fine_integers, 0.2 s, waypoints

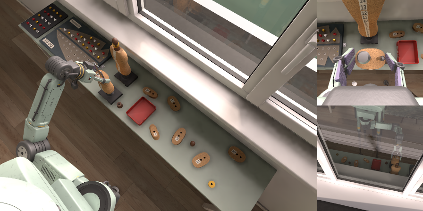R 558 442 199, 52 7 -85, 5 -100 -4, 81. Base. Camera 410 -127 1006, 27 30 -92, 71 -70 -2
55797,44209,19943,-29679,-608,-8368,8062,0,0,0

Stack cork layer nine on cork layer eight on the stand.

55793,44169,19613,-29691,-614,-8344,7608,7,-4,0
